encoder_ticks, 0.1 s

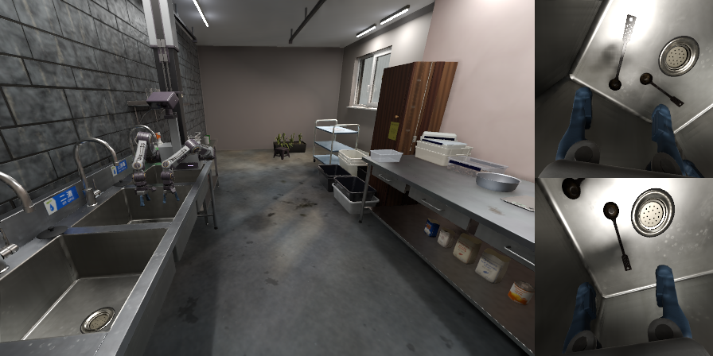R joints 139 -12 -3 108 -13 -29 -74, 396 -182 756, 2 0 -100, 100 -7 2, 72. L joints 121 -13 46 81 41 -36 27, 399 -14 754, 1 -1 -100, 31 -95 1, 72. Torso joints 309. Base. Camera 1783 459 1408, -93 13 -36, 14 99 -1
3624,1907,2009,3277,1901,1722,1207,72,3425,1901,2570,2973,2519,1635,2351,72,309,0,0,2048

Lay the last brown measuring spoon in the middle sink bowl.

3673,1910,2010,3283,1892,1674,1209,72,3466,1909,2585,2979,2531,1595,2348,72,308,0,0,2048
